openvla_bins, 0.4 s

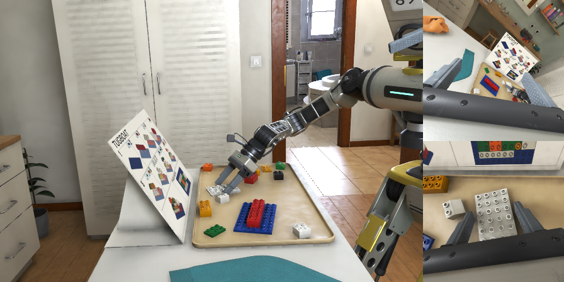R 37 145 1164, -65 76 -1, -29 -23 93, 73. L 357 -142 645, -91 37 18, -11 -64 76, 110. Base. Camera 1263, -5 -96 -26

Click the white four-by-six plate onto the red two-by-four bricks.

128 124 126 128 128 128 122 128 128 128 128 128 128 255 128 128 128
